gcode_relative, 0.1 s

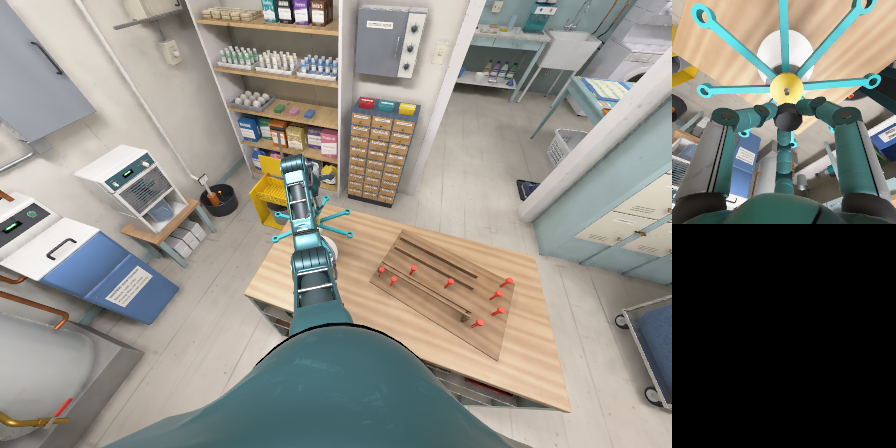R 648 135 1108, 0 0 -100, -100 7 0, 27, tips 0 -18 151, 22 13 152, -20 11 151. Base. Head 3 52. Camera 105 4 1713, 62 4 -79, 6 -100 0

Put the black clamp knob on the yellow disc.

G91 G1 X1.0 Y4.0 Z-7.7 A0.0 B0.0 C-0.3 S11.8
